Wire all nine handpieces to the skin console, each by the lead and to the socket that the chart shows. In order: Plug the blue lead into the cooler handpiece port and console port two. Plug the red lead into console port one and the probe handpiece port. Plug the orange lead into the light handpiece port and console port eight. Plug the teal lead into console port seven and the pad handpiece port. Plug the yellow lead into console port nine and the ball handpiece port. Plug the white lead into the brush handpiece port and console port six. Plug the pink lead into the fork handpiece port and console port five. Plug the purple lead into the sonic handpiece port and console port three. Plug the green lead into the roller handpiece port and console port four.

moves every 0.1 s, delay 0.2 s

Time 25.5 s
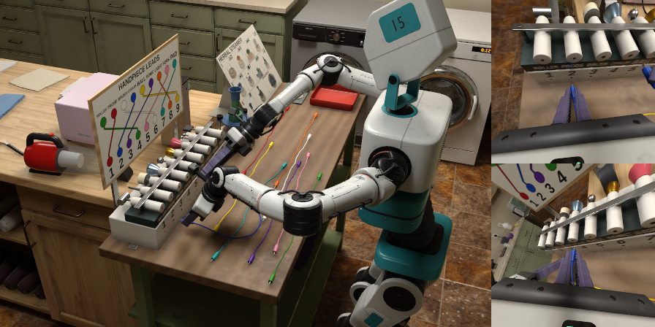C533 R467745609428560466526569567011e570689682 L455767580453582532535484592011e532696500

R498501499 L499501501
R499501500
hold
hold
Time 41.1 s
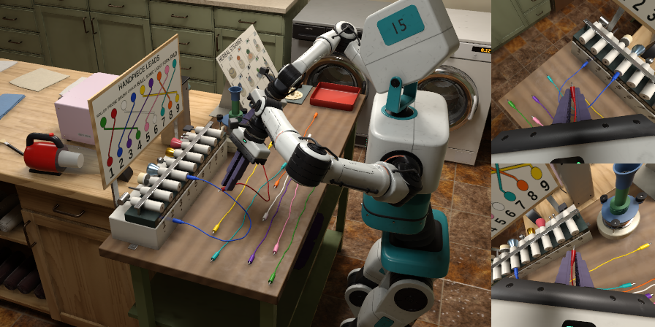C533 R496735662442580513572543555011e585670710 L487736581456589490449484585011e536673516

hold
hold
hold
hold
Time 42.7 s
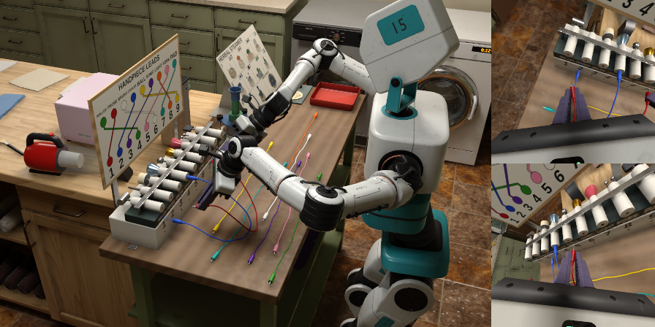C533 R476741621428568485548563561011e566679693 L468745571455586524502474597011e542688495

R480502454494492507500e487515476 L488511491503517502500
R480502454494491508500e488516475 L487515489503516502500
R479502455494491507500 L480522485502510502500
R479503457494492506500 L474530485501504501500
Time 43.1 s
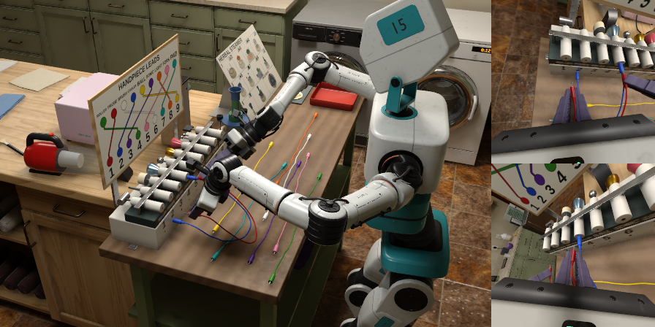C533 R467742601425559471534572560011e560686683 L462750567461583539528470591011e544695491

R480506466496495505500 L476532498
R482508478 L481529510e485506517
R487507488 L488520512
R492504495 L494511507
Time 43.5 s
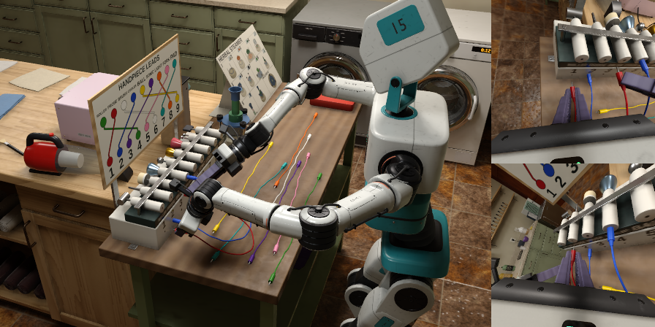C533 R458745583424552460523578558011e555694670 L452763564464582544534468588011e541701494

R496502498 L498505503
R498501500 L499502501
hold
hold
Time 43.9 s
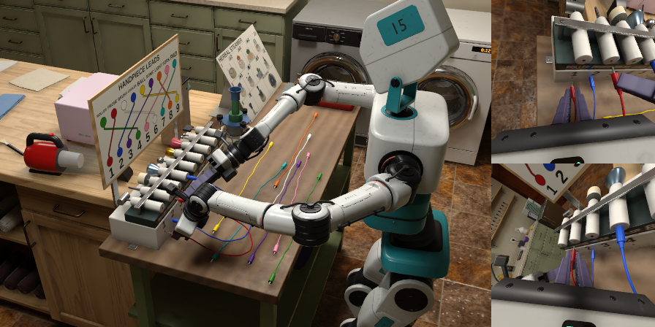C533 R455746581424551460522579558011e554698664 L449768567463582543534469589011e537702498

hold
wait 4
R497499502499500499500 L497501502
R494498503 L495501504499501500500
R493499502 L494501505
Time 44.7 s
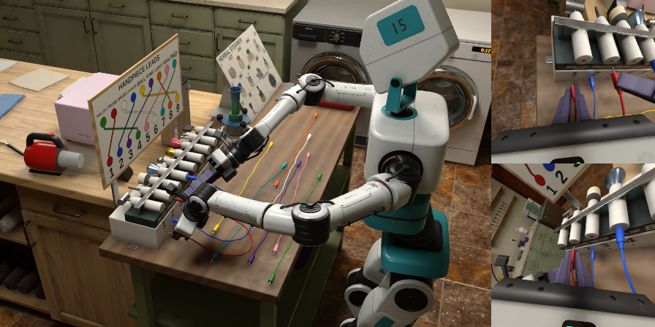C533 R454746581424551460522579558011e554698664 L449768567463582543534469589011e537702498

R493500502 L493500503
R492500503 L492499503
R490499504 L489498503
R489499506 L487499504
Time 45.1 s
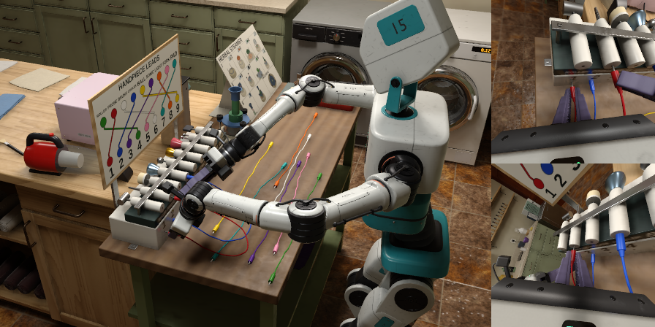C533 R451746583425551459523579557011e554698663 L447768569464583543535469589011e535702502

R488499507 L487498504
R487498507 L487498504501499502500
R485498508 L485498505
R486498509 L488498505
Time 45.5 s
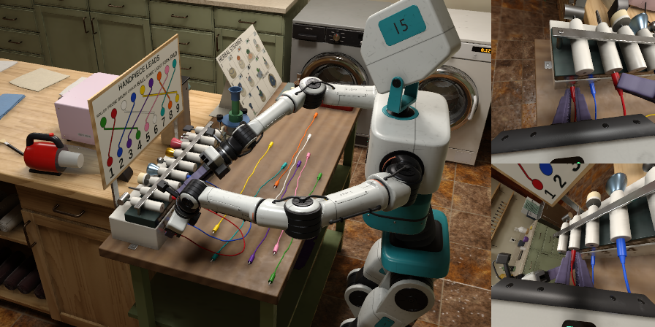C533 R450746583426552458523579557011e554700662 L444768570466584543535469589011e533703505

R489499507 L489498504
R494500504 L494499503
R499500502 L498501501
R499501502 L499501501
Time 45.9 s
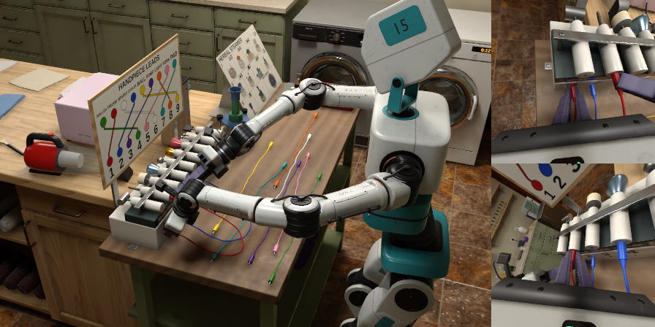C533 R449746584426552458523579557011e554700662 L444768570466584542534469589011e532703507

R499500501 L499500501
hold
hold
L500500500500500500500
hold
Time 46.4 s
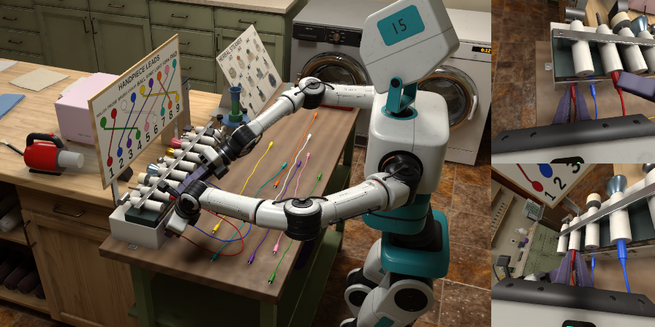C533 R449746584425551459523579557011e554699662 L444768570464583543535469589011e533703504

hold
hold
R499500502500500500510 L500500500500500500510
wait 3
R503499500 L502496498
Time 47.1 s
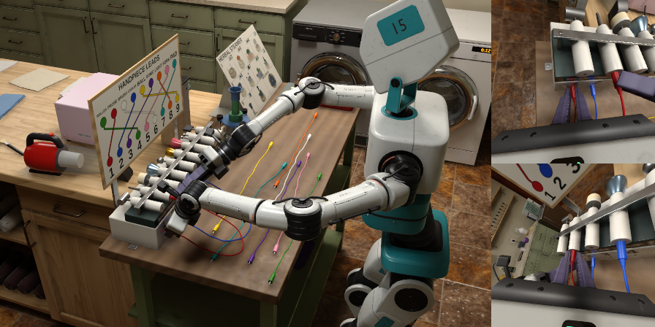C533 R448746584425551459523579557021e554700662 L444768570464583543535469589021e533703504

R509495503 L506486493500500501500
R515490507 L511475488
R521485511 L516465483
R525483514 L520460483
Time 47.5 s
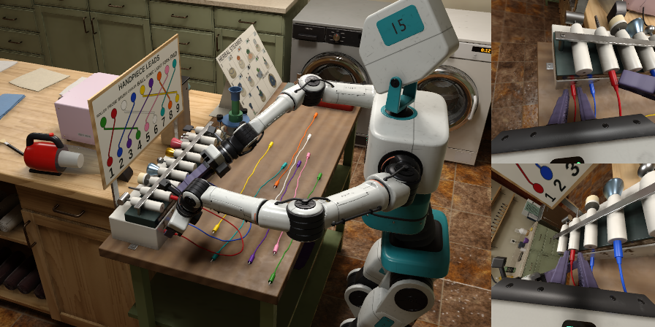C533 R451744585425551459523579557021e554698664 L445764568463582543535470589021e535702502

R526482518 L524461492
R524485522501502498500 L525467502500498499500
R520492528503505496500 L521477508499492498500
R517499532504507494500 L516487509497486498500
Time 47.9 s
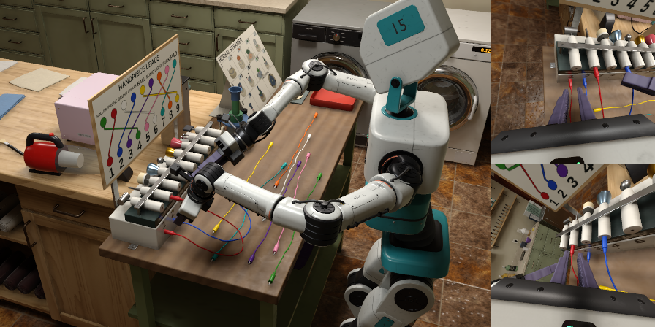C533 R462737592424551460523579557021e557691677 L455747563462582543534470589021e542697493

R516502534505508493500 L512493505497484498500e501485503
R516503534506509493500 L510494503497483498500
R516503534506510493500e510483509 L510495502497483499500
R516502535506510493500 L512496501497483499500
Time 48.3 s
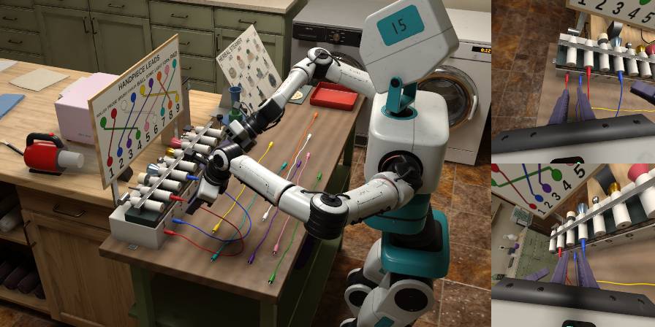C533 R470736607425560471536573558021e562684686 L462741565456585531514473595021e545691492

R517502536506510492500 L513496501497482498500
R519502536506510492500 L514496501497482498500
R519501536506509493500 L516496501497483499500
R519500535505509493500 L518497502497483499500
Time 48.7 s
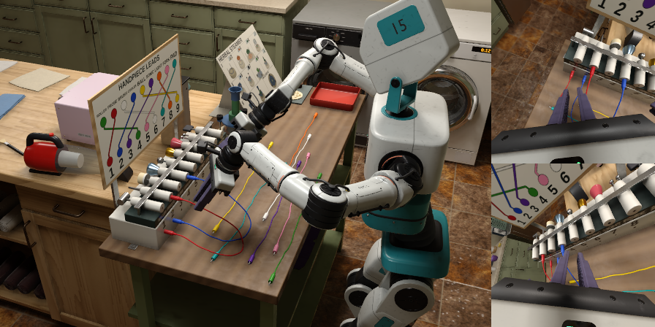C533 R477737622429569488552563558021e566677691 L467739566452586514487477597021e544686495

R520499534505510493500 L519496502497483498500
R521499534506510493500 L520496502497483498500
R521499534506509493500e511488507 L521496502497482498500e494484519
R519498531505508494500e511489507 L522497505497484499500e494483520
